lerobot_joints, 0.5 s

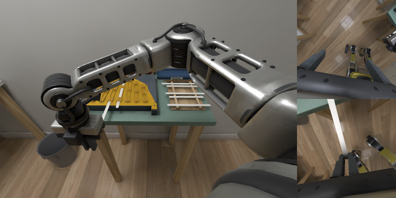R joints 94 15 -101 101 -88 79 -60, 383 1 44, -1 1 -100, -56 -83 0, 11. L joints 147 59 -110 109 -54 109 -129, 331 270 321, 0 0 -100, 0 -100 0, 110. Torso joints 385. Base. Head -31 41. Camera 112 -44 416, 64 -39 -66, -52 -85 0
{"right_j1.pos": 94.0, "right_j2.pos": 15.2, "right_j3.pos": -101.2, "right_j4.pos": 101.2, "right_j5.pos": -87.6, "right_j6.pos": 78.9, "right_j7.pos": -60.3, "right_grip.pos": 10, "left_j1.pos": 146.9, "left_j2.pos": 59.1, "left_j3.pos": -110.4, "left_j4.pos": 108.8, "left_j5.pos": -53.6, "left_j6.pos": 108.6, "left_j7.pos": -129.4, "left_grip.pos": 100, "t1.pos": 385.1, "forward.pos": 0.0, "left.pos": 0.0, "turn_left.pos": 0.0, "pan.pos": -31.2, "tilt.pos": 41.0}

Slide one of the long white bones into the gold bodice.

{"right_j1.pos": 93.1, "right_j2.pos": 20.4, "right_j3.pos": -100.9, "right_j4.pos": 89.2, "right_j5.pos": -86.2, "right_j6.pos": 80.1, "right_j7.pos": -77.5, "right_grip.pos": 0, "left_j1.pos": 146.9, "left_j2.pos": 59.1, "left_j3.pos": -110.4, "left_j4.pos": 108.8, "left_j5.pos": -53.6, "left_j6.pos": 108.6, "left_j7.pos": -129.4, "left_grip.pos": 100, "t1.pos": 385.1, "forward.pos": 0.0, "left.pos": 0.0, "turn_left.pos": 0.0, "pan.pos": -31.2, "tilt.pos": 41.1}
